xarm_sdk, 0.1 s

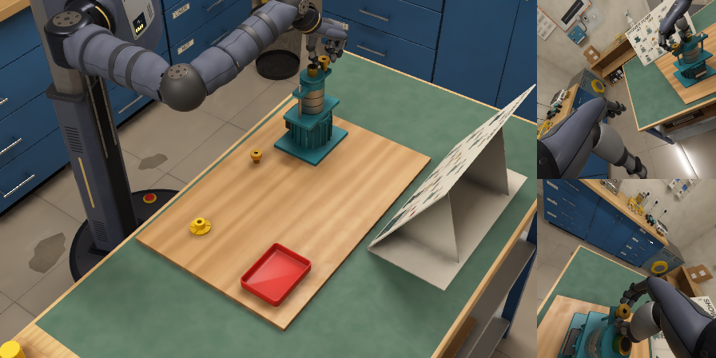R 579 16 237, 0 -1 -100, 61 79 0, 27, tips 17 26 124, 24 67 125, 6 69 125, -10 41 58, -22 40 52. L 392 327 331, 0 0 -100, -99 17 0, 96, tips 15 12 123, 21 -106 124, 4 -106 125, -13 -107 122, -28 -104 102. Base. Camera 908 -1399 1261, -23 68 -70, 96 29 -3
right.set_servo_cartesian([579.3, 16.4, 237.2, -179.7, 0.3, 142.4])
right.set_gripper_position(238)
right.move_thumb(17.0, 25.9, 123.7)
right.move_index(24.0, 67.2, 125.3)
right.move_middle(6.3, 68.5, 125.2)
right.move_ring(-9.5, 40.6, 57.9)
right.move_little(-21.9, 40.4, 52.1)
left.set_servo_cartesian([391.8, 327.3, 331.2, 179.7, 0.1, -99.8])
left.set_gripper_position(850)
left.move_thumb(15.1, 12.0, 123.1)
left.move_index(21.1, -105.7, 124.2)
left.move_middle(4.0, -106.2, 125.3)
left.move_ring(-12.5, -106.9, 121.5)
left.move_little(-28.1, -104.4, 102.2)
base.move(0.0, 0.0, 0.0)

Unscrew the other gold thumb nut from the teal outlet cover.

right.set_servo_cartesian([579.7, 17.7, 237.0, -180.1, 0.0, 118.9])
right.set_gripper_position(247)
right.move_thumb(16.0, 25.0, 123.8)
right.move_index(24.0, 67.3, 125.2)
right.move_middle(6.3, 68.4, 125.1)
right.move_ring(-9.5, 40.6, 61.9)
right.move_little(-21.8, 40.4, 55.1)
left.set_servo_cartesian([392.1, 328.2, 330.9, 179.8, 0.1, -99.8])
base.move(-0.1, 0.0, 0.0)
